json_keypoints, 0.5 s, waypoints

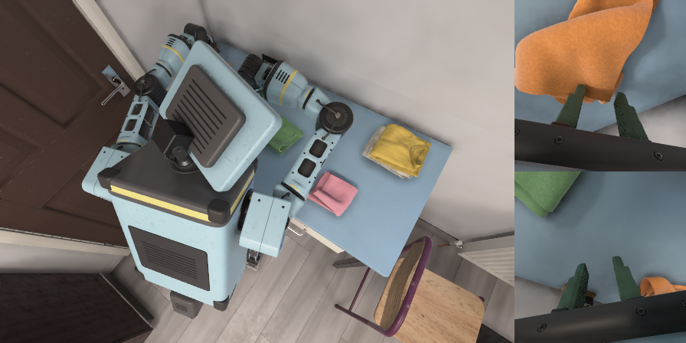R 552 -39 958, 27 13 -96, -50 87 -3, 34. L 767 226 875, 28 -16 -95, 87 46 18, 40. Base. Camera -52 -324 1746, 34 21 -92, 30 -95 -10
{"right": {"points": [519.6, -53.7, 1072.5, 565.3, -62.0, 958.6, 538.3, -15.4, 957.1]}, "left": {"points": [733.2, 245.8, 989.0, 793.0, 240.1, 880.8, 740.6, 212.4, 870.1]}, "base": [0.0, 0.0, 0.000]}

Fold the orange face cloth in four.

{"right": {"points": [519.7, -53.6, 1072.4, 565.3, -62.0, 958.5, 538.4, -15.4, 957.0]}, "left": {"points": [732.1, 246.5, 978.7, 790.0, 239.7, 870.1, 741.2, 213.9, 860.2]}}
